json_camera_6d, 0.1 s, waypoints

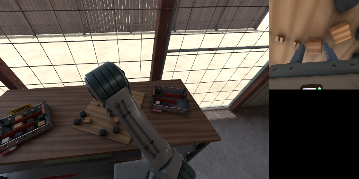R -166 166 805, 1 74 68, 18 67 -73, 52. Base. Camera 1565, 0 -74 -68
{"arm": {"position": [-0.166, 0.166, 0.805], "rotation": [0.984, -0.124, 0.127, 0.177, 0.665, -0.726], "gripper": 0.052}, "base": [0.000, 0.000, 0.000]}

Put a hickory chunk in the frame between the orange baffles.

{"arm": {"position": [-0.166, 0.165, 0.804], "rotation": [0.984, -0.120, 0.135, 0.180, 0.662, -0.727], "gripper": 0.035}, "base": [0.000, 0.000, 0.000]}
